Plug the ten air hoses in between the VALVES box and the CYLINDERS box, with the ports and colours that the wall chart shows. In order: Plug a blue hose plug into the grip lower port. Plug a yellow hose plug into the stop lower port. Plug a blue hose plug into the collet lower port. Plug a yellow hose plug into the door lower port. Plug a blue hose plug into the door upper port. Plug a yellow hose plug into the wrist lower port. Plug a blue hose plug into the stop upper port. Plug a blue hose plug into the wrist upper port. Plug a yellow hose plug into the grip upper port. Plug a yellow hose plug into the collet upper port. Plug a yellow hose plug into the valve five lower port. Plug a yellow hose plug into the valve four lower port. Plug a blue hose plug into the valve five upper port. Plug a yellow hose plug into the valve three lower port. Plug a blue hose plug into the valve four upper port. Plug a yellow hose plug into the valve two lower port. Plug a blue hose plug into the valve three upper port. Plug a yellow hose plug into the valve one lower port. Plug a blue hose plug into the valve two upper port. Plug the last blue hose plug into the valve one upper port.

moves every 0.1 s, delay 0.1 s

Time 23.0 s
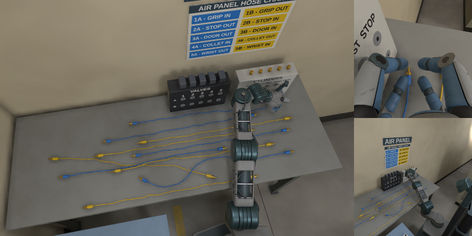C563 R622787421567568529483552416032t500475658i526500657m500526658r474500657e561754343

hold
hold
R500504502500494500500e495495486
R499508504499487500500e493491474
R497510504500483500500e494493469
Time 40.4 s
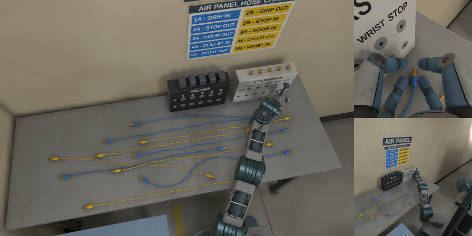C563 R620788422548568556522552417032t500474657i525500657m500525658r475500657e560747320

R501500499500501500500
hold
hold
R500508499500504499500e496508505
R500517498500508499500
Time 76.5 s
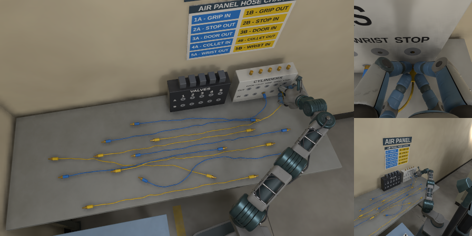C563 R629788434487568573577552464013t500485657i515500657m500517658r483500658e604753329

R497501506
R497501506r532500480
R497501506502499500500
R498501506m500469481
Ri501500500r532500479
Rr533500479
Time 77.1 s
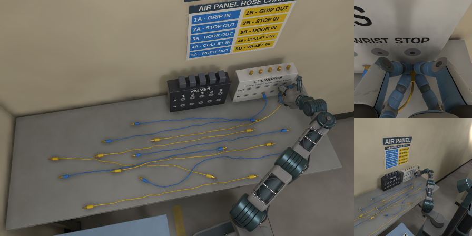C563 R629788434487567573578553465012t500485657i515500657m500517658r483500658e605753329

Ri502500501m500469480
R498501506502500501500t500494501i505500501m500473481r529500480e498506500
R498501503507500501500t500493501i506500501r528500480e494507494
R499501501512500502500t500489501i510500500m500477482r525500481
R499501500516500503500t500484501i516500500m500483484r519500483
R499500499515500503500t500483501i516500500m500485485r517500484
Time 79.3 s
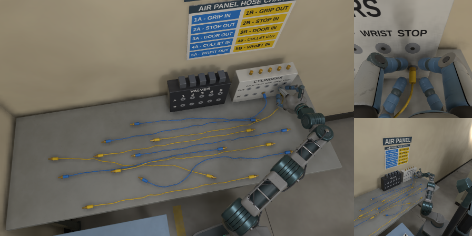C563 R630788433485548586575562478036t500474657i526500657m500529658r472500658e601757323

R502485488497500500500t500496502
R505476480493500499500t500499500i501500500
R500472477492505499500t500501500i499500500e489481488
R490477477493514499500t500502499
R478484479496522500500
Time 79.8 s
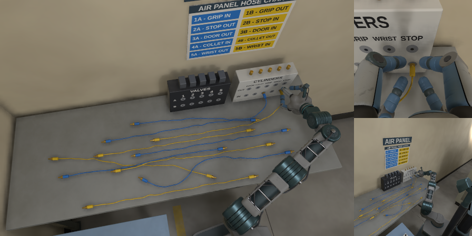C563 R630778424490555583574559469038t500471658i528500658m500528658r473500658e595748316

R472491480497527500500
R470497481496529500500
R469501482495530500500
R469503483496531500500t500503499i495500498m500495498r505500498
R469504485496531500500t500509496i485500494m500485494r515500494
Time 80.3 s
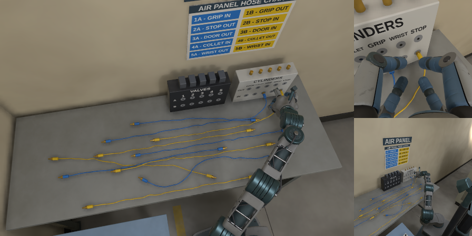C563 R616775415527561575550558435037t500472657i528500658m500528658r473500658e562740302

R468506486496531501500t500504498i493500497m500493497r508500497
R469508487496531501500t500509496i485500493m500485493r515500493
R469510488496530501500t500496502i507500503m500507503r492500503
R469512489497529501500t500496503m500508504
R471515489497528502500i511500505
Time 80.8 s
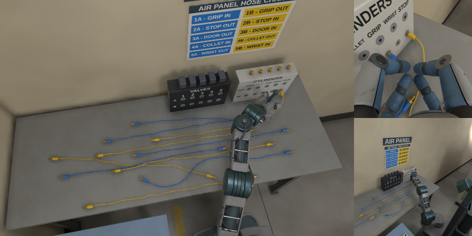C563 R601779407559565548508554416020t500479655i517500654m500517654r483500654e543744313

R474517490498526502500
R480519492498522501500
R487518495498517501500e499508534
R495514497498511501500e507498521
Re507496510
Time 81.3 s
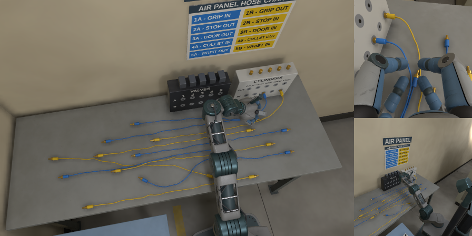C563 R590787403570568522474552419031t500475657i525500657m500525657r475500657e539748330

hold
hold
hold
R502508501500501500500
R504516502500502499500
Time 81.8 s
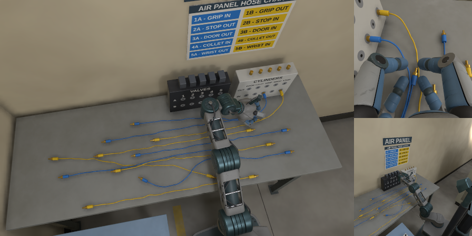C563 R591788402570569520472552419031t500475657i525500657m500525657r475500657e540748331

R504520502
R502520501
R500515500
R499510501
R500505506
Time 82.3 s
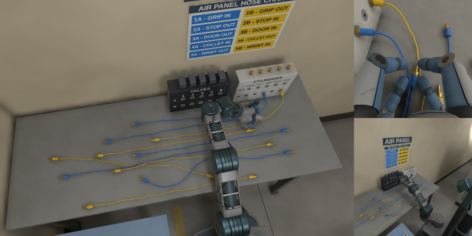C563 R592798403571568518471552419031t500475657i525500657m500525657r475500657e539751331

R499502512
R499501516
R499500516
R500500514e515500517
R501500509e517493510
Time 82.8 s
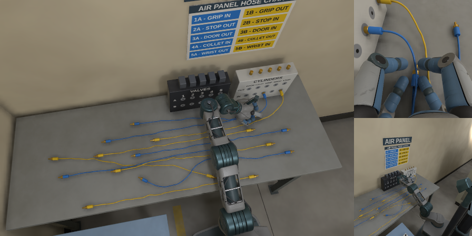C563 R591799410571568518471552419032t500475657i525500657m500525657r475500657e543754340

hold
hold
hold
hold
hold
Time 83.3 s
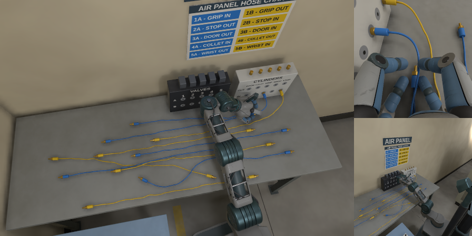C563 R592799411571568518471552419032t500475657i525500657m500525657r475500657e545753340

R510498501500495500500
R520497503500491500500
R526496501500491501500
R525498501500492501500
R519498491
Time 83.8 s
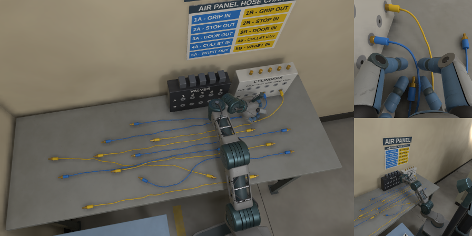C563 R600798412569568525480551417032t500475657i525500657m500525657r474500657e552742332

R511498481
R505499476
R505500475
R503501477500500500500
R501500482
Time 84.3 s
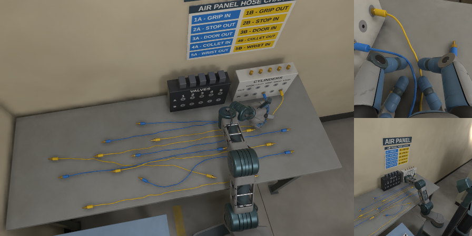C563 R605797402568568528482552416033t500474658i525500657m500525657r474500657e553733320

R498498495
R496493509t500502499
R490487519
R482482523t500501500
R469483520500498500500t500499500
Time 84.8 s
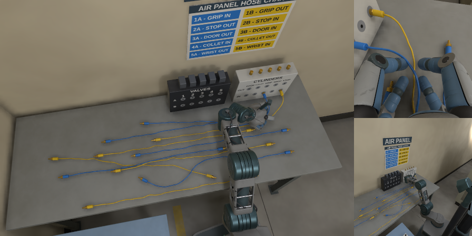C563 R602793404568568528482552416031t500475657i525500657m500525657r474500657e551736324

R461487515500497500500
R471492508t500499500
hold
hold
hold
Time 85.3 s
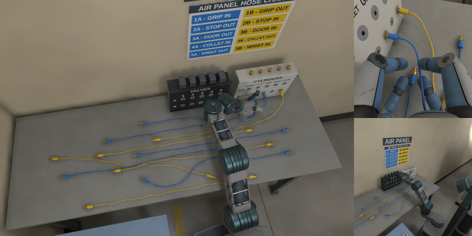C563 R590789410567568529484552416032t500474657i525500657m500525657r474500657e546740328

hold
hold
hold
hold
hold
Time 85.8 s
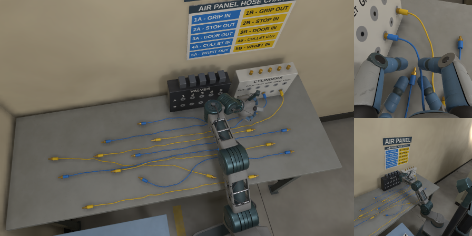C563 R590789410567568529484552416032t500474657i525500657m500525657r474500657e546740328

hold
hold
hold
hold
hold
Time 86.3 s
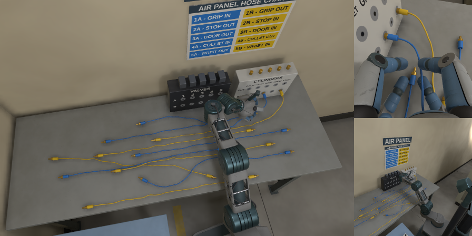C563 R590789410567568529484552416032t500474657i525500657m500525657r474500657e546740328

R501504495
R502509489
R501511484
R499511483
R495509483499500503500
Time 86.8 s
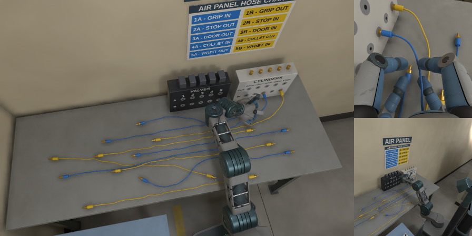C563 R590792405567568529484552416032t500474657i525500657m500525657r474500657e546735322

R490505484498500505500
R485501485497500507500
R484498486497500506500
R489490491
R496482499500500500500
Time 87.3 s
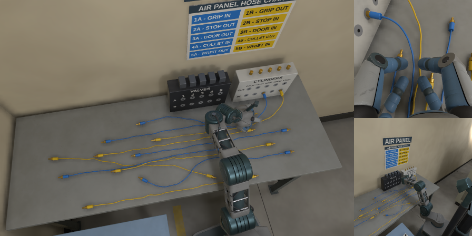C563 R584794397561575527480547414032t500474657i525500657m500525657r474500657e545732316

R505482513501500497500
R512489525502501495500
R515498531502501494500
R514504530502500495500
R509504520
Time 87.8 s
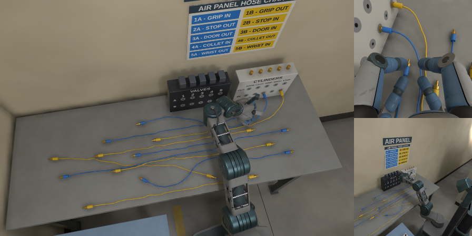C563 R588788407566570529483551415032t500474657i525500657m500525657r474500657e546739327

R504501507501500498500
hold
R499500500
hold
R500505501
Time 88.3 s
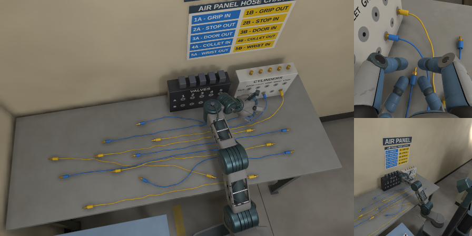C563 R589789410567568529484552416032t500474657i525500657m500525657r474500657e546741329

R500514501500499500500
R500520500
R500521500
R500518500
R500514500
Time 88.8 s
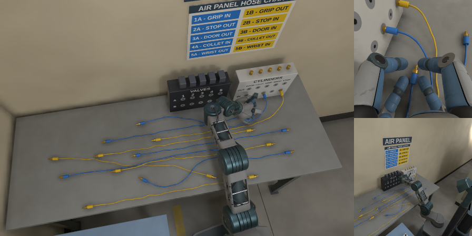C563 R589797410567568530485552416032t500474657i525500657m500525657r474500657e545740328

R500508500t500504500i496500500m500495500r504500500
R500505500
R500504500t500505500i495500500m500495500r504500500
R500504500t500505500i495500500m500495500r504500500
R500504500t500504500i495500500m500501500r503500501
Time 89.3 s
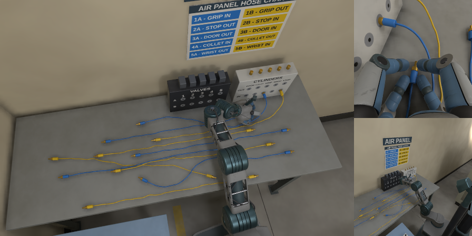C563 R589800410567568530485552416023t500479657i521500657m500520657r479500657e545741328

Rt500505500i495500500r503500501
Rt500505500i495500500r504500500
Rt500505500i495500500r505500500
Rt500505500i495500500r505500500
Rt500505500i495500500r506500500
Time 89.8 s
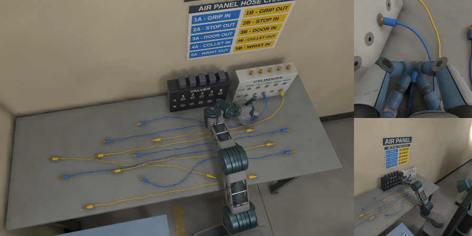C563 R589800410567568530485552416015t500486657i514500657m500520657r481500658e545741328

Rt500498500i502500500m500494501r504500499
Rm500493501
Rm500492501r504500498
Rt500498500m500492500r505500498
Rm500492498r506500497
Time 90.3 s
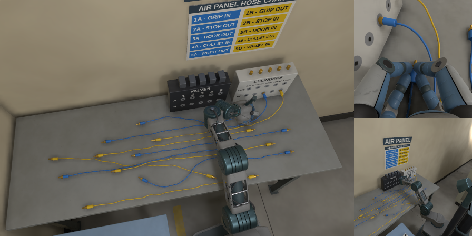C563 R589800410567568530485552416014t500485657i515500657m500518659r481500659e545740328

Rr507500497
Rm500492497r508500497
Rm500492496r509500496
Rm500491496
Rm500491495r510500496
Rm500490495r510500495
Rr511500495
Rm500489495r512500495
Rm500489494
Rr513500495
R501503500m500488494r513500494
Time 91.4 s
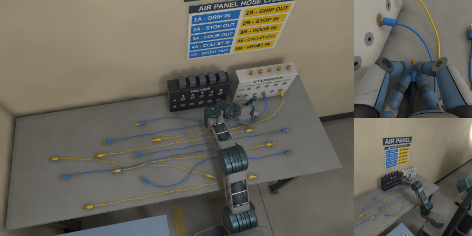C563 R589800410567568530485552416014t500484657i515500657m500518659r481500658e545741328

R501500500r514500494
R501497500m500487494
R501493500m500486493r515500493
R500489500500499500500
R500489500500496500500m500485493r516500493
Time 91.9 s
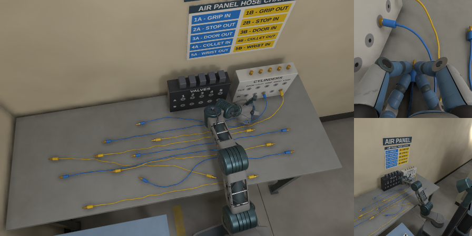C563 R590798410567568530485552416015t500484657i515500657m500518658r482500659e546740328

R501490500500491500500r516500492
R504490499500484500500m500484492r517500492
R506488499500478500500r517500491
R507488500500473501500m500483492r518500491
R509489501500470501500
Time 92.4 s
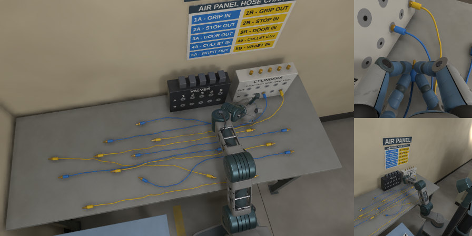C563 R591793411557568547508552415015t500484657i515500657m500518658r482500659e553729313

R511490502500469501500m500483491r518500490
R511492504500469501500m500482491r519500490
R510494507500469501500e536493481
R510496509500469501500m500481490r519500490
R509497512500468501500r520500489
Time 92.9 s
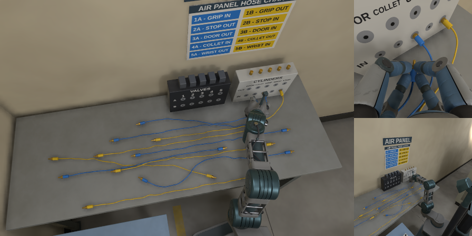C563 R595789414524568569552551432014t500484657i515500657m500518658r482500658e570723300

R507498513500469501500
R506499513500472500500m500480489
R504500513501476500500r521500489
R502500511501482501500m500479489
R501501509500488501500r521500488
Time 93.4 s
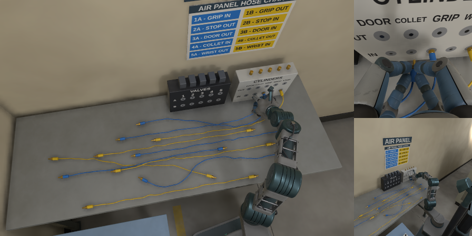C563 R596788420489568572578551464014t500484657i515500657m500518658r483500658e587725308

R500501505500493501500m500479488r522500488
hold
Rm500478488
hold
Rr523500487
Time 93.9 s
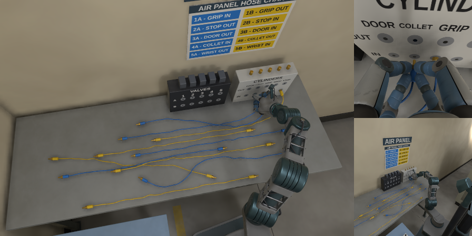C563 R596788422482568571580552471014t500484657i515500657m500517658r483500658e590726310

Rm500477487
Rr524500487
hold
R500501501m500476486r524500486
R499502502500499499500
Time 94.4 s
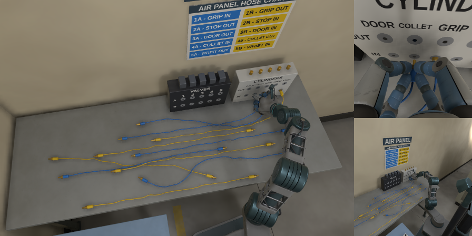C563 R596788422482568571580552471014t500484657i515500657m500517658r483500658e590726310

R499501503r525500486
R499500504m500475486
R499500504r525500485
R499500505m500475485
R499499506m500474485
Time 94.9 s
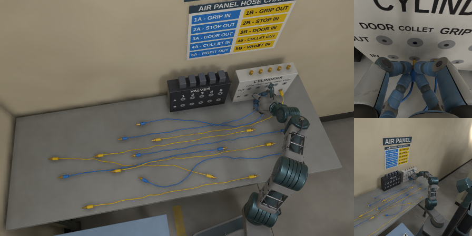C563 R596789424482568571581551471014t500484657i515500657m500517658r483500658e590726312

R499499505r526500485
R499500503
Rr526500484
Rm500473484
Rr527500484
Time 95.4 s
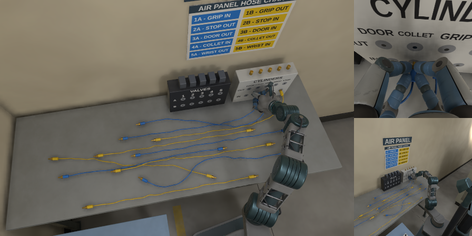C563 R596788425482568571581551471014t500484657i515500657m500517658r483500658e590727313

hold
Rm500472484
R500500503m500472483r527500483
R499500505
R499501506m500472483r528500483
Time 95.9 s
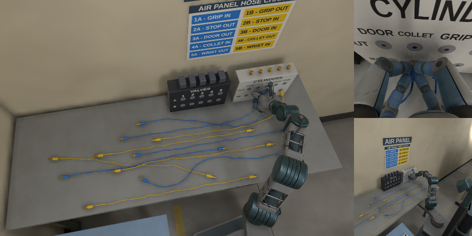C563 R596788426482568571581551471014t500484657i515500657m500517658r483500658e590727314

R499501506
R499500506501500501500m500471483
R499500506m500471482
R499500506502500500500r529500482
R498501506
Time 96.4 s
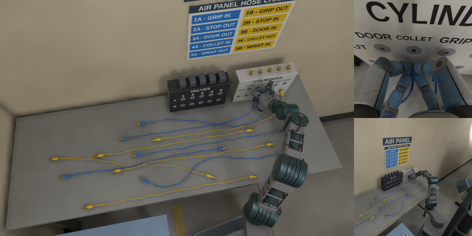C563 R596788427481568571580552471014t500484657i515500657m500517658r483500658e591727315

R498501506m500470482
R498501506
R499501506m500470481r529500482
hold
R498501505m500469481
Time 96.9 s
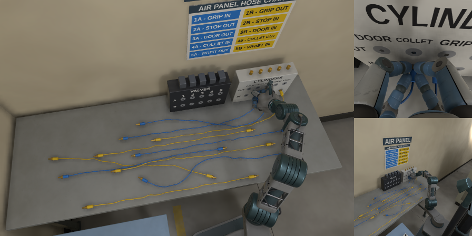C563 R596788428482568571580552471013t500485657i514500657m500517658r483500658e591728315

R498501506r530500482
Ri502500501r530500481
Rm500469480
R498501506502500500500
Rm500468480
Ri503500502r531500481
R498501505503499501500t500495501i508500502m500472481r527500482
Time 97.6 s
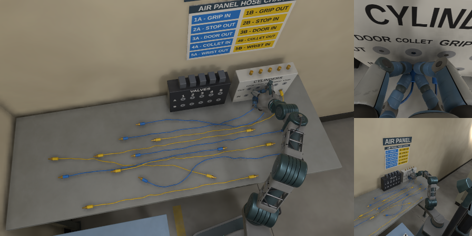C563 R596788428482568572580552471013t500485657i514500657m500517658r483500658e590728315

R499501503508499502500t500494501i509500502m500473481r526500482
R499501501513499503500t500489500i514500501m500478482r521500483
R499501500515500504500t500485500i519500501m500483484r516500485
R500501499514500504500t500485500i520500501m500484485r514500486
R500499499509500502500t500487501i519500502m500486487r512500488
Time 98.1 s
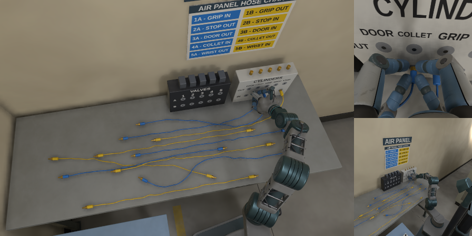C563 R595789427478551583577561483024t500474656i523500655m500517653r485500653e592727312

Rt500490502i517500504m500488490r508500492
Rt500494501i510500503m500497498r501500499
R500499501t500502500i499500501m500500501r498500503
Rt500507499i492500499m500500503r499500504
Rt500508498i491500498m500500502r499500503
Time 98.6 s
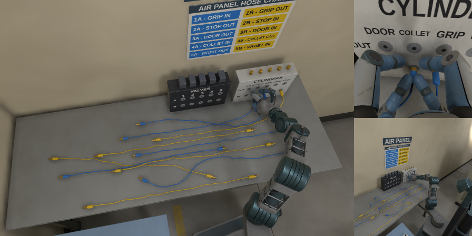C563 R596788427478548585577562485025t500471656i526500655m500515652r485500652e592726312

Rr501500501
Rt500503500i495500499m500497500r502500500
Rt500502500
Rt500497503i508500504m500512504r487500504
Rm500515505r484500505
Rm500516505r482500505
